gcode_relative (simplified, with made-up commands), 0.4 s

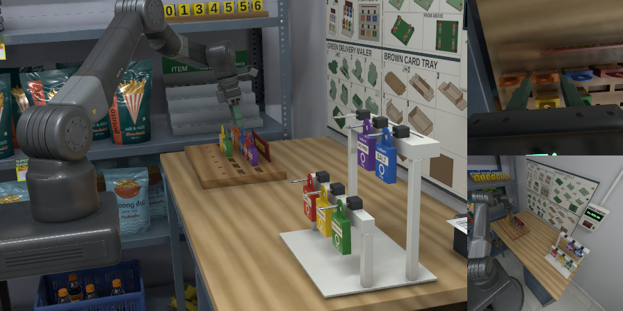R 570 524 115, 18 0 -98, -1 -100 0, 48. Base. Camera 200 -1248 504, 19 95 -27, 98 -21 -6

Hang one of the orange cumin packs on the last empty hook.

G91 G1 X-0.6 Y-0.1 Z-20.3 A0.2 B0.5 C0.0 S47.8
